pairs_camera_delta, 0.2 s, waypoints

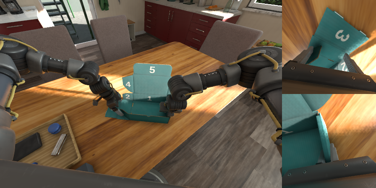R 162 107 660, 4 35 94, 100 7 -7, 9. L -127 80 660, 32 58 75, -21 -73 65, 100. Base. Camera 1344, 0 -66 -75

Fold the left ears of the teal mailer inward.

R: position x=+0 y=+5 z=+10 rotation rx=+1.7 ry=-0.2 rz=-0.3 grip=-9 | L: position x=+10 y=-28 z=+25 rotation rx=+0.6 ry=+2.2 rz=+2.5 grip=+9 | base forward=+0 left=+0 turn_left=+0.0
